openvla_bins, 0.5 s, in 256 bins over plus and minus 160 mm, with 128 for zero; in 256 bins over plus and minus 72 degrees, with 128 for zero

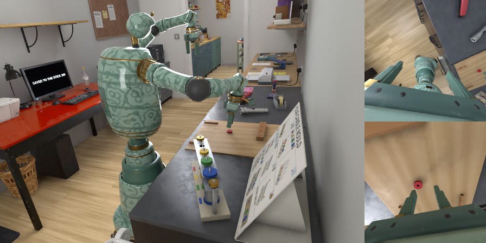R 238 9 1215, -9 90 43, -35 37 -86, 44. L 66 -448 1585, 8 92 38, 44 31 -84, 110. Base. Camera 569, -8 -92 -38

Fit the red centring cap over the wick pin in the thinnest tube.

132 136 147 128 128 127 101 128 128 128 128 128 128 255 128 128 128
